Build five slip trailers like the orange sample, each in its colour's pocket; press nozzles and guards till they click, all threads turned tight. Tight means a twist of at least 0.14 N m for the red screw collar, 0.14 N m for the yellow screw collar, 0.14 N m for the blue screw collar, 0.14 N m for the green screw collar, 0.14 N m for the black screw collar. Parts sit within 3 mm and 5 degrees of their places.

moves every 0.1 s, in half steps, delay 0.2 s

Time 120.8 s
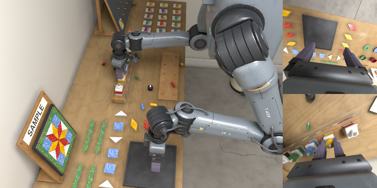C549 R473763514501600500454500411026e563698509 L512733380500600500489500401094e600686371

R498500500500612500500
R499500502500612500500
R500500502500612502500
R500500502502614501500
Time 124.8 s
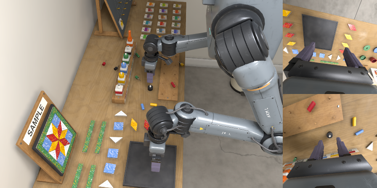C549 R511765509501600500486500401043e600694508 L512733380500600500489500401094e600686371

R500522500500484502500
R500508500500494500500
hold
hold
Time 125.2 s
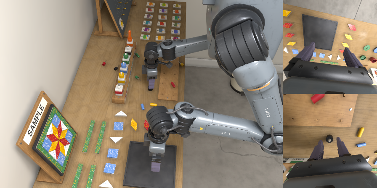C549 R511773509500600500510500400043e598694506 L512733380500600500489500401094e600686371

hold
R500516502
R501532504
R501536504500502500500
R499530502
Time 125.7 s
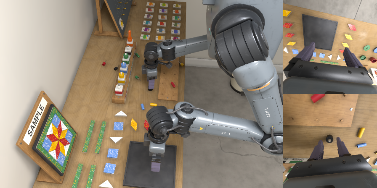C549 R511775509500600500510500400043e598694506 L512733380500600500489500401094e600686371

R498522500
R500514500
hold
hold
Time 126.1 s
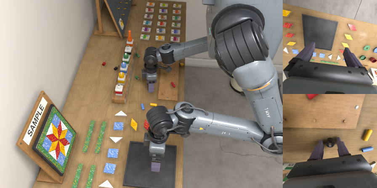C549 R510781510500600500509500400043e595695505 L512733380500600500489500401094e600686371

hold
R500500500500500500460
R500500500500500500460
R500500500500500500460
R500500500500500500462
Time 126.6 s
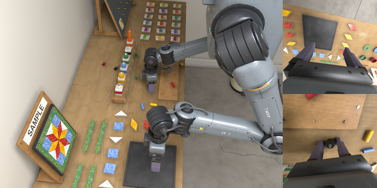C549 R511782510500600500509500400043e595695505 L512733380500600500489500401094e600686371

hold
hold
R500490500500494500500
R500472500500482500500
R498446507500462500500
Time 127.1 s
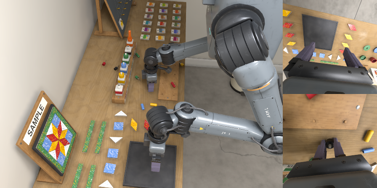C549 R511782510500600500509500400026e595695505 L512733380500600500489500401094e600686371

R492420516500440500500
R481410533500424500500
R472416554500414500500
R463436575500410498500
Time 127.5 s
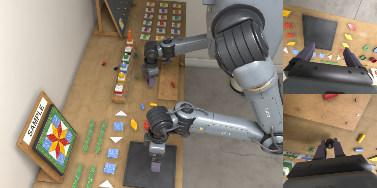C549 R510770511500600500537500407026e598694508 L512733380500600500489500401094e600686371

R454460589500412498500
R449478597500416500500
R450492601502418500500
R451498603502420500500
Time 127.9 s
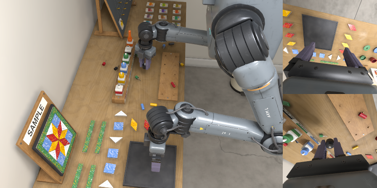C549 R502756527500600499587500451026e586697499 L512733380500600500489500401094e600686371

R449498603500420500500
R450500599500416500500
R452502598500410502500
R457504587500406502500
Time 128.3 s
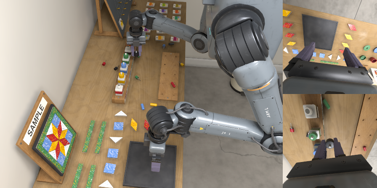C549 R491755550500600499599500512026e565698507 L512733380500600500489500401094e600686371

R465506568500406502500
R477508543500412500500
R492508518500424500500
R499508504500442500500
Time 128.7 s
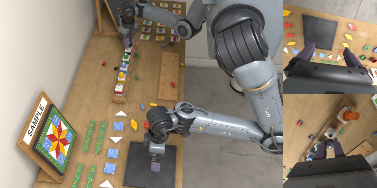C549 R481756568500600500567500574026e551694526 L512733380500600500489500401094e600686371

R500508500500464500500
R498504500500482500500
R500502500500492500500
hold
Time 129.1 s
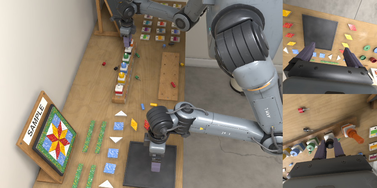C549 R480758571500600500528500596026e550691535 L512733380500600500489500401094e600686371

hold
hold
R500502498
R501504498500502502500
R501508498
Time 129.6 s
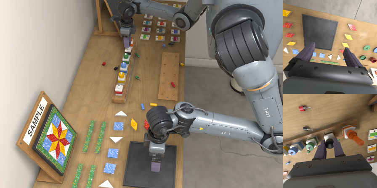C549 R480758571500600500524500597026e550690536 L512733380500600500489500401094e600686371

R502510500
R500508500
R500506500
R500504500
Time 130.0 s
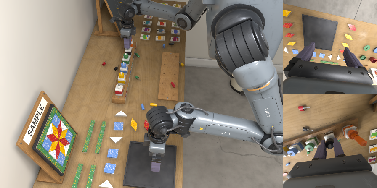C549 R480759571500600500525500597026e552691537 L512733380500600500489500401094e600686371

hold
hold
R500504500
R500506500
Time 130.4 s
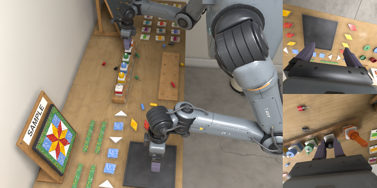C549 R480760571499600500525500597026e552691538 L512733380500600500489500401094e600686371

R500506500
R498504500498506500500
R500502500498546500500e502510475
R500502500500588500500
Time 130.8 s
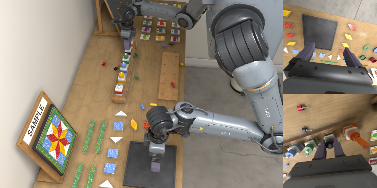C549 R480762571499600500526500597026e553690538 L512733380500600500489500401094e600686371

R502502500502604500500
R502502500502608500500
R502502500502608500500
R502502500500608500500
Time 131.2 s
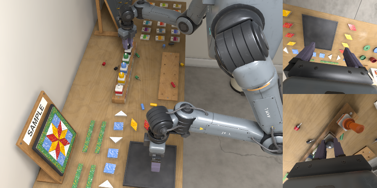C549 R480762571500600500579500561026e553693531 L512733380500600500489500401094e600686371

R502502500500608500500
R502502500500608500500
R502502500500606500500
R500502500502606500500
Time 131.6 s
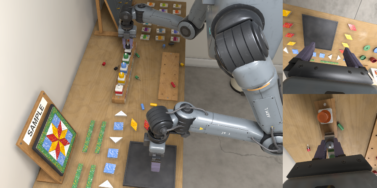C549 R480762571500600500598500482026e555695525 L512733380500600500489500401094e600686371

R500502500500608500500
R502502500500608500500
R501502498500606498500
R500502498500606498500
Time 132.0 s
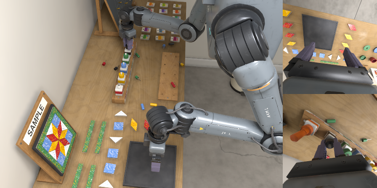C549 R480762571500600500553500415026e555696521 L512733380500600500489500401094e600686371

R500502498500608500500
R500502500500608500500
R500502500500606500500e474494494
R500502500500606500500
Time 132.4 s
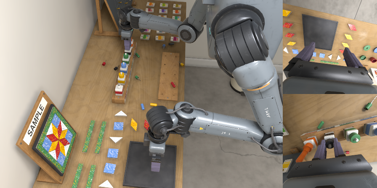C549 R480762571500600500472500404026e553696519 L512733380500600500489500401094e600686371

R500502498500606500500
R500502500500608500500
R500502500500608500500
R500502500500606500500
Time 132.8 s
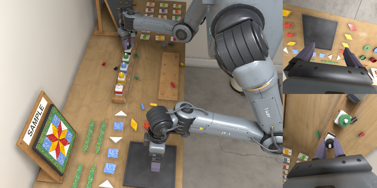C549 R480762570500600500410500456026e548694518 L512733380500600500489500401094e600686371

R500502500500606500500
R500502500500608500500
R500502500500608500500
R500502500500606500500
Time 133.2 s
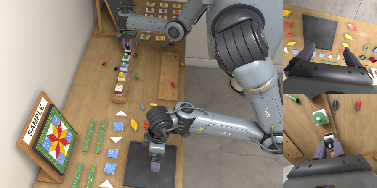C549 R480762570500600500407500537026e539691516 L512733380500600500489500401094e600686371

R500502502500606500500
R500502502500604500500
R500502500500592500500
R500502500500576500500
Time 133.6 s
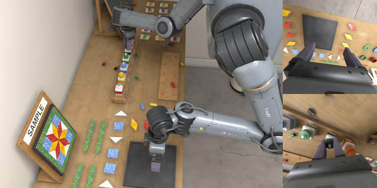C549 R480762571500600499465500594026e528686512 L512733380500600500489500401094e600686371

R500502500500544502500
hold
R500502500500500500500
hold
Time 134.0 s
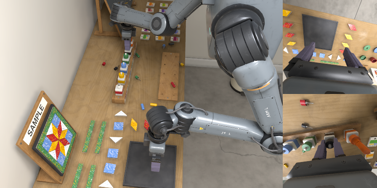C549 R480762571499600500511500599026e522682509 L512733380500600500489500401094e600686371

hold
R500502500500498500514
hold
hold
hold
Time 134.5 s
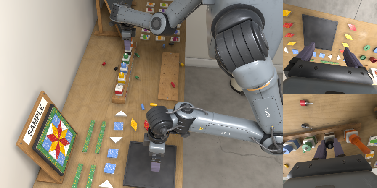C549 R480762571500600500511500599026e522682509 L512733380500600500489500401094e600686371

hold
hold
R500498502500492502500
R500498500500454500500
R500500500500412500500e534522514
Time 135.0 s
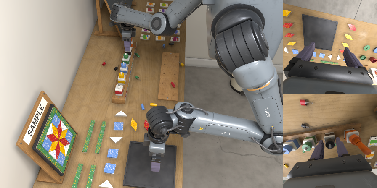C549 R480763571500600500510500599040e522682509 L512733380500600500489500401094e600686371

R500500500500394500500
R502502500500392500500
R500500500500392500500
R500500500500392500500
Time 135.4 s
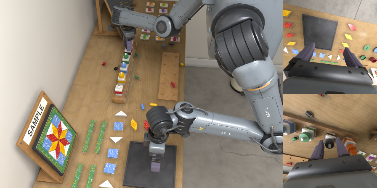C549 R480762571500600500455500590040e528686512 L512733380500600500489500401094e600686371

R500500500498392500500
R502500500498392500500
R500500500500392502500
R500500500500392502500
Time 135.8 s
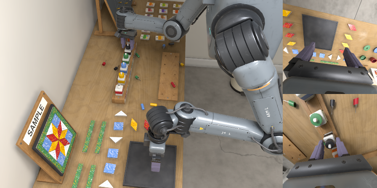C549 R480762570501600499403501526040e538691516 L512733380500600500489500401094e600686371

R500500500498394500500
R500498502500394500500
R500498500500392500500
R502500500500392500500
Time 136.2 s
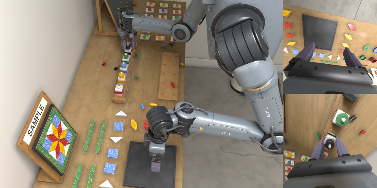C549 R480762570501600499416500445040e547694518 L512733380500600500489500401094e600686371

R500500500498392500500
R498500500498392500500
R500500502500394502500
R500500502500392502500
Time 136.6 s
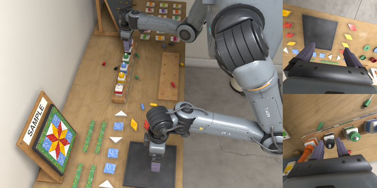C549 R480762570501600500485500401040e553695520 L512733380500600500489500401094e600686371

R500500500500392500500
R498500500500392500500
R500500500498392500500
R500500500498394500500
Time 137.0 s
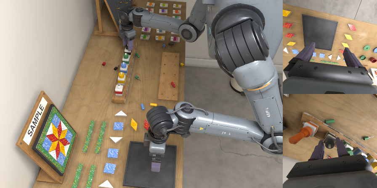C549 R480762571501600501564501423040e555695521 L512733380500600500489500401094e600686371

R498500500500392500500
R498500500500392500500
R498498500500392500500e495494520
R498498500500392500500
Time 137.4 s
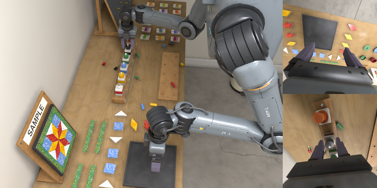C549 R480762571500600501600500496040e555695525 L512733380500600500489500401094e600686371

R500502498498392500500
R500500500498392500500
R500498500500394500500
R500500500500396500500e493482547
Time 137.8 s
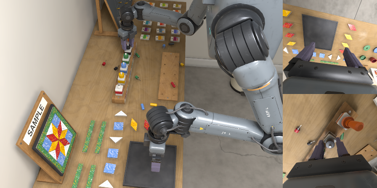C549 R480762571499600501569500572040e554693531 L512733380500600500489500401094e600686371

R500500500500408498500
R500500500498424500500
R500500500498456500500
hold
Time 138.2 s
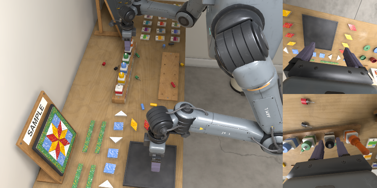C549 R480762571500600500498499600040e553689542 L512733380500600500489500401094e600686371

hold
hold
R500500500500500500460
hold
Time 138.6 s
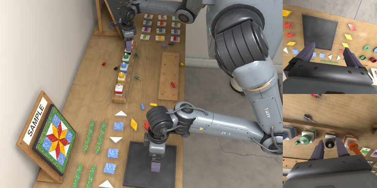C549 R480762571499600500478500598040e553687545 L512733380500600500489500401094e600686371

hold
hold
hold
hold
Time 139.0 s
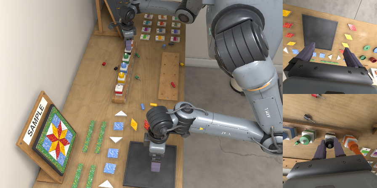C549 R480762571499600500478500598027e553687545 L512733380500600500489500401094e600686371

R500500500500508500500
R498500500500548500500e501514471
R498500500500592500500
R500500498500608500500
R500500498502612501500e510522446
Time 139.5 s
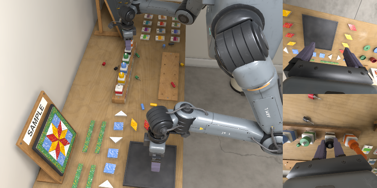C549 R480762571499600499494501600027e552689542 L512733380500600500489500401094e600686371

R500500498500612500500
R500500498500612500500
R500500498500612500500
R499500496500612500500
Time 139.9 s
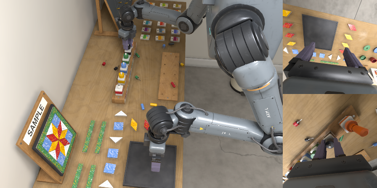C549 R480762570499600500571500570027e553693531 L512733380500600500489500401094e600686371

R500502498500610500500
R500502498500610500500
R497500497500612500500
R497500497500612500500
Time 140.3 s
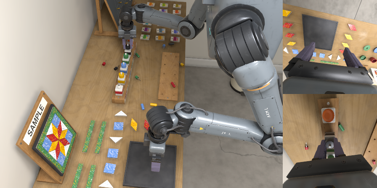C549 R480762571500600501600500491027e555695525 L512733380500600500489500401094e600686371

R498500499500612500500
R498500499500612500500
R498500499500612500500
R496500499500610500500
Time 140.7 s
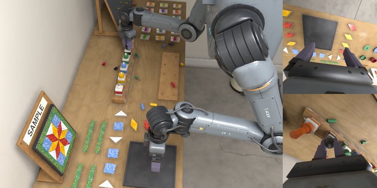C549 R480762571500600501558501419027e555696521 L512733380500600500489500401094e600686371

R498500500500610500500
R498500500500612500500e475494492
R498500500500612502500
R496500499500612500500
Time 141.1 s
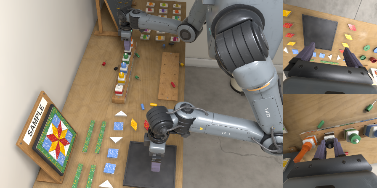C549 R480762571501600500476501403027e552695520 L512733380500600500489500401094e600686371

R498500500500610500500
R498500500500610500500
R498500500500612500500
R498500500500612500500
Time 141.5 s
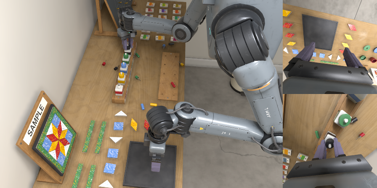C549 R480763571501600499411500455027e546694518 L512733380500600500489500401094e600686371

R498500500502612500500
R498500500502612500500
R499500502500610502500
R500500502500610502500
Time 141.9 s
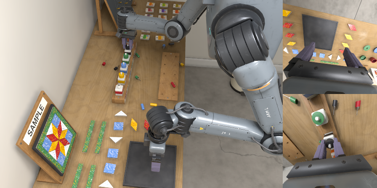C549 R480763571500600499408501539027e537690516 L512733380500600500489500401094e600686371

R500500500502612500500
R500500500502610500500
R500500500500596500500
R500500500500580500500
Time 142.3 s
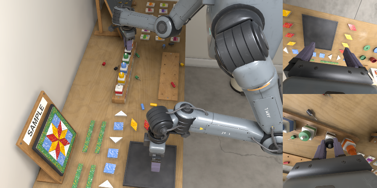C549 R480763571500600499470500595027e526685511 L512733380500600500489500401094e600686371

R500498500500548500500
R500498498500518500500
hold
hold
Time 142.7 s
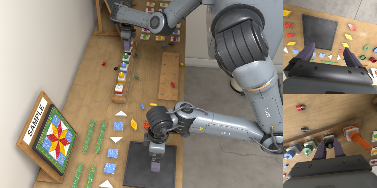C549 R480763571499600500526500597027e520681508 L512733380500600500489500401094e600686371

R502498500500502500517
hold
hold
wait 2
R500500500
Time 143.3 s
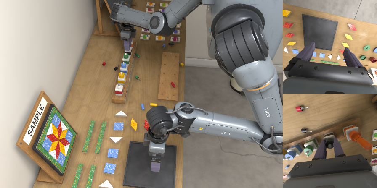C549 R480763571499600500527500596029e520681508 L512733380500600500489500401094e600686371

R498500500500494500500
R498498500500460500500
R500496502500424500500
R500494502500410500500e533522517
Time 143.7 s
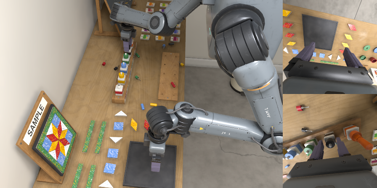C549 R480763570499600500522500598043e520681508 L512733380500600500489500401094e600686371

R500494502500406500500
R500496502500406500500
R498496500500408500500
R498494500500408500500
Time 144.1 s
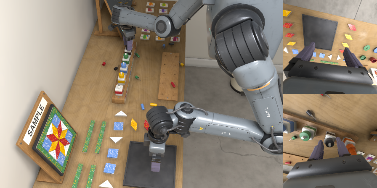C549 R480762571500600500454500589043e527685511 L512733380500600500489500401094e600686371

R500494500500408500500
R500494500498408500500
R498492500498414500500
R498478500500448500500
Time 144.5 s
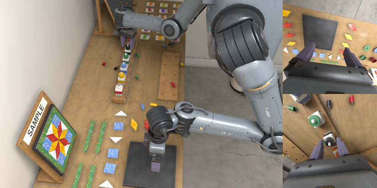C549 R480760571500600500407500537043e535689515 L512733380500600500489500401094e600686371

R505464495500484502500
R523462468e572522526
R545472433e607528517
R564488406e616524503
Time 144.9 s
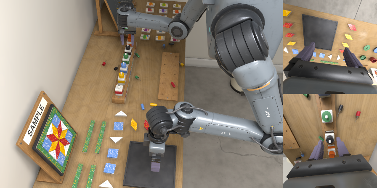C549 R480754570499600500400499505043e543692521 L512733380500600500489500401094e600686371

R564496400500498500500e611516489
R564500400500492500500e603508485
R567500401498484500500
R567500401498472499500
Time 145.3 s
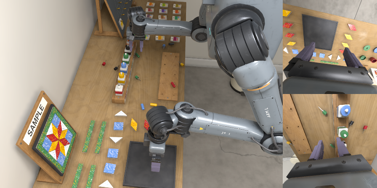C549 R494751549500600500400500503043e567697522 L512733380500600500489500401094e600686371

R565502402500462498500
R565502402500454500500
R564500400498446500500
R565500402500442500500
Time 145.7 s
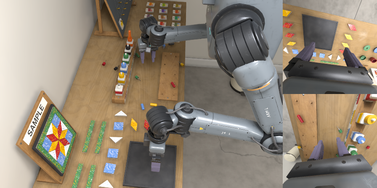C549 R509752527500600500402500478043e587696521 L512733380500600500489500401094e600686371

R565502402500436500500
R565506402498432500500
R565508402498428500500
R563512402500422500500
